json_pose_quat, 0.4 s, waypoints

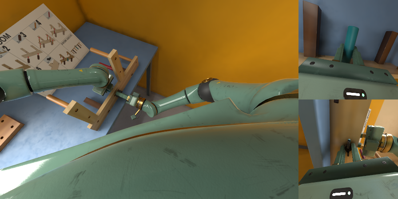R 420 73 57, 67 74 0, -29 27 92, 20. L 478 136 51, 28 11 -95, 73 -67 14, 26. Base. Camera 110 4 632, 37 -13 -92, -30 -95 2
{"right": {"position": [0.420, 0.073, 0.057], "rotation": [0.381, 0.118, 0.698, 0.595], "gripper": 0.020}, "left": {"position": [0.478, 0.136, 0.051], "rotation": [0.010, 0.900, 0.408, 0.152], "gripper": 0.026}, "base": [0.000, 0.000, 0.000]}

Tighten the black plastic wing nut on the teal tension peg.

{"right": {"position": [0.421, 0.073, 0.057], "rotation": [0.280, 0.229, 0.670, 0.648], "gripper": 0.054}, "left": {"rotation": [0.010, 0.900, 0.409, 0.153], "gripper": 0.017}}
